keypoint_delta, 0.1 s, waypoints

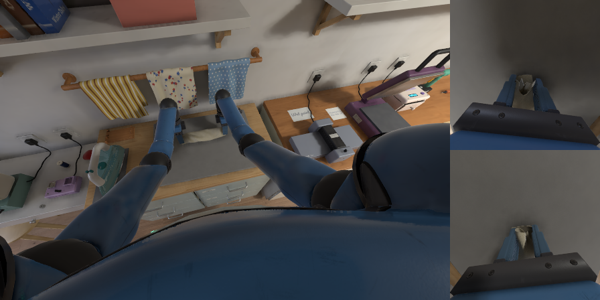R -3 743 539, 4 98 -19, 23 -19 -96, 30. L -256 743 479, 4 98 -19, -22 19 96, 37. Base. Camera 1629, 0 88 48, 100 0 0

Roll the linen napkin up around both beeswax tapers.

R499499500496503517504496485 L500500500498501510504498492 B500500500
